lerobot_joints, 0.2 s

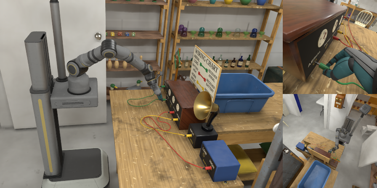R joints 36 50 44 97 90 -56 -23, 587 -101 49, 46 11 -88, -2 -99 -13, 2, tips 12 30 104, 13 50 105, 5 38 53. Torso joints 521. Base. Camera 171 -1448 847, 18 86 -48, 98 -17 6
{"j1.pos": 36.1, "j2.pos": 49.5, "j3.pos": 44.3, "j4.pos": 96.6, "j5.pos": 89.9, "j6.pos": -55.7, "j7.pos": -23.4, "grip.pos": 2, "thumb_x.pos": 12.2, "thumb_y.pos": 29.6, "thumb_z.pos": 103.9, "index_x.pos": 13.1, "index_y.pos": 49.8, "index_z.pos": 104.9, "middle_x.pos": 5.5, "middle_y.pos": 38.3, "middle_z.pos": 52.7, "t1.pos": 521.1, "forward.pos": 0.0, "left.pos": 0.0, "turn_left.pos": 0.0}

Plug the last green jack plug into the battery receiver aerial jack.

{"j1.pos": 44.7, "j2.pos": 52.0, "j3.pos": 50.7, "j4.pos": 94.2, "j5.pos": 98.2, "j6.pos": -49.0, "j7.pos": -31.8, "grip.pos": 0, "thumb_x.pos": 15.6, "thumb_y.pos": 50.3, "thumb_z.pos": 95.6, "index_x.pos": 17.4, "index_y.pos": 29.2, "index_z.pos": 95.7, "middle_x.pos": 5.4, "middle_y.pos": 38.3, "middle_z.pos": 52.6, "t1.pos": 520.4, "forward.pos": 0.1, "left.pos": 0.0, "turn_left.pos": 0.0}
